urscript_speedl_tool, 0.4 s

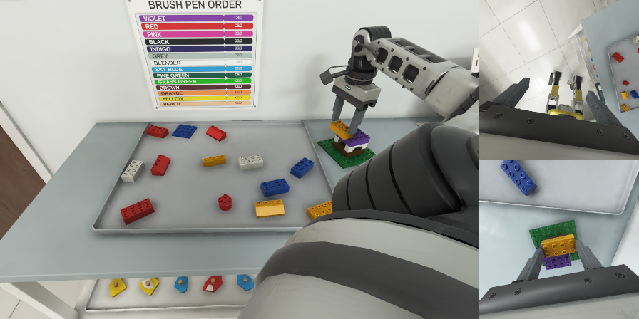R 292 348 564, 0 100 0, -33 0 95, 62. L -359 57 -6, 0 100 0, 60 0 80, 110. Base. Head -53 41. Camera 445, 0 65 76, 100 0 0

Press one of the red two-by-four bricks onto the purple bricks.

speedl(in_tool([0.171, -0.016, -0.052, 0.00, 0.00, -0.07]), a=5) # right
rq_move(111) # right
speedl(in_tool([0.000, 0.000, 0.000, 0.00, 0.00, 0.00]), a=5) # left
rq_move(0) # left
set_base([0.000, 0.000, 0.000])
set_head([0.00, 0.00])
